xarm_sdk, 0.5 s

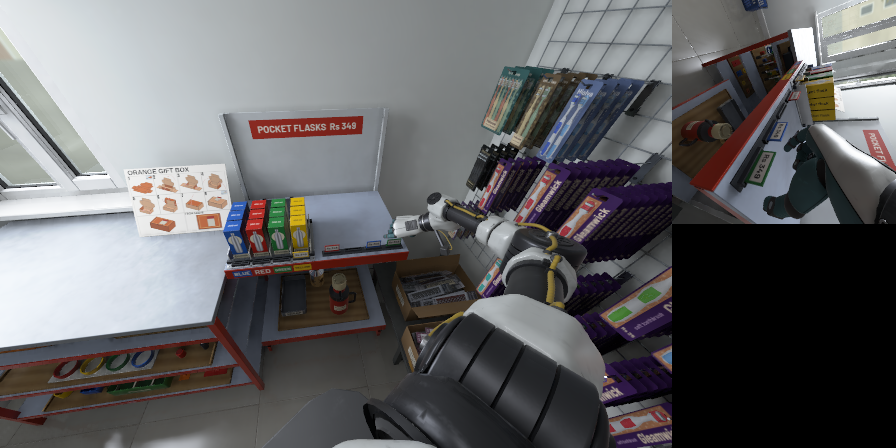R 395 -653 69, 51 -32 -80, 53 85 0, 47, tips 15 4 124, 15 89 125, 6 44 74, -10 40 66, -21 39 59. Base. Head -40 40. Camera 57 -62 674, 58 -49 -65, -64 -77 0
arm.set_servo_cartesian([395.4, -652.5, 69.0, 179.8, 37.1, 147.8])
arm.set_gripper_position(420)
arm.move_thumb(15.0, 4.0, 124.3)
arm.move_index(15.0, 89.3, 125.5)
arm.move_middle(6.0, 43.5, 74.0)
arm.move_ring(-9.6, 40.2, 65.8)
arm.move_little(-21.1, 39.0, 59.4)
base.move(0.0, 0.0, 0.0)
head.move(-40.0, 40.2)

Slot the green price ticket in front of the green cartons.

arm.set_servo_cartesian([395.9, -651.1, 58.1, 179.8, 37.1, 147.8])
arm.set_gripper_position(404)
arm.move_thumb(15.0, 6.5, 124.3)
arm.move_index(15.0, 86.9, 125.5)
arm.move_middle(6.0, 43.5, 73.7)
arm.move_ring(-9.7, 40.4, 65.4)
arm.move_little(-21.3, 39.3, 58.9)
base.move(0.1, -0.1, 0.0)
head.move(-39.8, 40.1)
